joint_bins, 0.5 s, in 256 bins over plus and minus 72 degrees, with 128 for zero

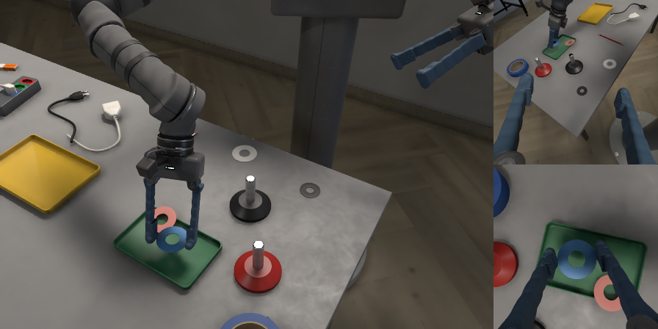R joints 62 53 -77 100 -154 80 36, 624 -317 59, 46 -6 -88, -12 -99 0, 59. L joints 18 41 -3 140 -120 97 -66, 385 111 287, 23 -82 -52, -95 -7 -31, 124. Camera 1102 -141 702, -73 -5 -69, -7 100 0

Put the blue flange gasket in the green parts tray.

122 127 128 125 126 121 131 116 128 128 128 128 128 128 128 255
